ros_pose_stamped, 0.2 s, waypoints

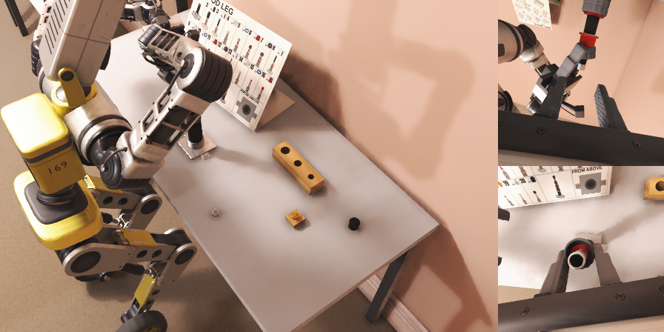R 330 -1 259, 40 11 -91, 27 -96 0, 34. L 350 93 290, -19 -98 0, 98 -19 0, 40. Base. Camera -117 -929 1186, 35 51 -78, 82 -57 0
right_pose: {position: {x: 0.3304, y: -0.0015, z: 0.2587}, orientation: {x: -0.969, y: -0.132, z: -0.208, w: 0.029}}
right_gripper: {position: 0.0335}
left_pose: {position: {x: 0.3496, y: 0.0934, z: 0.2901}, orientation: {x: 0.546, y: 0.451, z: -0.543, w: 0.452}}
left_gripper: {position: 0.0400}
base: {forward: 0.0000, left: 0.0000, turn_left: 0.000}

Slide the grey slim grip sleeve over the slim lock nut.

right_pose: {position: {x: 0.3306, y: -0.0015, z: 0.2597}, orientation: {x: -0.969, y: -0.132, z: -0.208, w: 0.028}}
right_gripper: {position: 0.0272}
left_pose: {position: {x: 0.3496, y: 0.0935, z: 0.2901}, orientation: {x: 0.546, y: 0.451, z: -0.543, w: 0.452}}
